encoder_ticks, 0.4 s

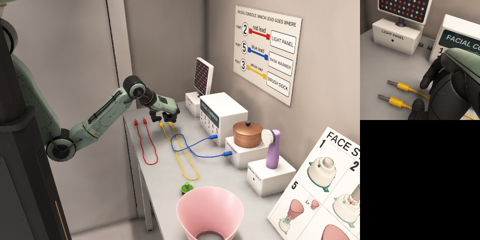R joints 76 10 118 15 -88 16, 302 -488 54, 36 7 -93, 19 -98 0, 12, tips 22 34 128, 23 79 131, 8 53 89, -13 49 79. Torso joints 584. Base. Camera -861 -482 639, 89 -6 -45, -9 -100 -5
2908,2158,3388,2215,1048,2227,12,22,34,128,23,79,131,8,53,89,-13,49,79,584,0,0,2048

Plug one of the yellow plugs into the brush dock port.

2906,2147,3376,2235,1069,2205,13,22,34,128,23,79,131,8,52,89,-13,49,79,584,0,0,2048
